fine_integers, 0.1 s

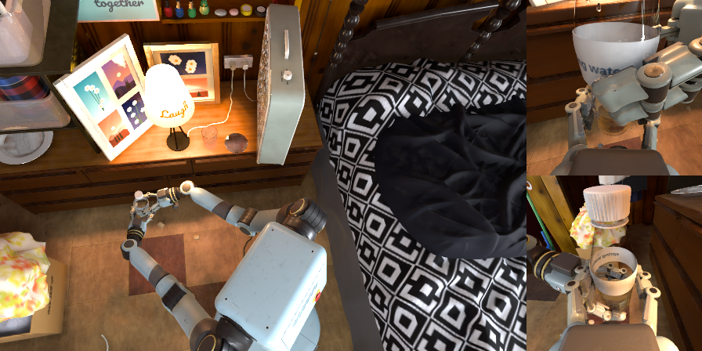R 728 -8 528, 61 77 -21, 76 -64 -11, 59. L 731 -25 464, 49 -78 -40, -86 -50 -9, 58. Camera 124 183 1942, 16 -41 -90, -83 -55 10
72833,-772,52780,-19003,-7858,-14557,5903,73100,-2521,46435,19433,-12063,13504,5781

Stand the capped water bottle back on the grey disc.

72811,-744,52813,-18973,-7881,-14531,5575,73131,-2525,46463,19436,-12061,13497,9003
